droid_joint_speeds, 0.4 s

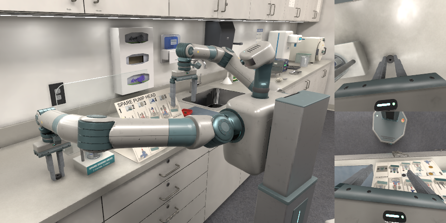R joints 116 6 -79 101 -62 98 -81, 435 79 235, 0 0 -100, 0 100 0, 128. L joints -36 103 27 79 103 -82 6, 495 718 17, 0 0 -100, -20 98 0, 26. Torso joints 636. Base. Camera -479 891 615, 75 -57 -34, -61 -79 0

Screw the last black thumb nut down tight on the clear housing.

[0.00, 0.00, 0.00, 0.00, 0.00, 0.00, 0.00, 0.00, 0.24, 0.07, 0.03, -0.06, 0.03, -0.29, -0.01, 0.84, 0.000, 0.000, 0.000, 0.000]
